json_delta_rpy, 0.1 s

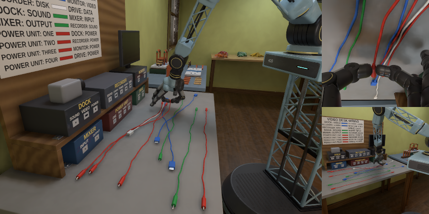R 657 -183 45, 6 -39 -92, 99 -8 10, 4, tips 0 -18 157, 30 99 175, 0 10 161, -30 91 178. Camera 847 884 421, -12 -93 -35, -99 12 2

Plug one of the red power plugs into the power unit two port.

{"arm": {"position": {"x": 0.1, "y": 0.1, "z": 0.8}, "rotation": {"roll": 0.0, "pitch": 0.0, "yaw": 0.3}, "grip": 0.00, "index": {"index_x": 0.0, "index_y": 1.4, "index_z": -1.2}, "ring": {"ring_x": 0.0, "ring_y": 0.9, "ring_z": -0.5}}}
